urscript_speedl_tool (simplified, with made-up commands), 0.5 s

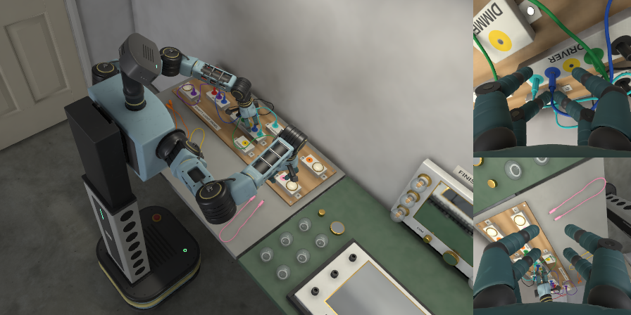R 228 1197 871, -4 99 13, -95 0 -31, 31, tips 19 -24 131, 19 24 131, -19 24 131, -19 -24 131. L 168 1416 1299, 29 96 5, -19 0 98, 49, tips 18 33 131, 19 -32 131, -19 -6 129, -19 8 130. Base. Camera 1500, 6 79 61, 100 -7 0

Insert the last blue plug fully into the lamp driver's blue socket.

right: speedl(in_tool([0.000, -0.001, 0.000, 0.00, 0.00, 0.00]), a=5)
right: rq_move(183)
right: set_thumb([0.000, 0.000, 0.000])
right: set_index([0.000, 0.000, 0.000])
right: set_middle([0.000, 0.000, 0.000])
right: set_ring([0.000, 0.000, 0.000])
left: speedl(in_tool([-0.003, 0.002, -0.004, 0.00, -0.01, 0.00]), a=5)
left: rq_move(134)
left: set_thumb([0.000, 0.004, 0.000])
left: set_index([0.000, -0.003, 0.000])
left: set_middle([0.000, -0.066, 0.011])
left: set_ring([0.000, 0.063, 0.008])
set_base([0.000, 0.000, 0.000])
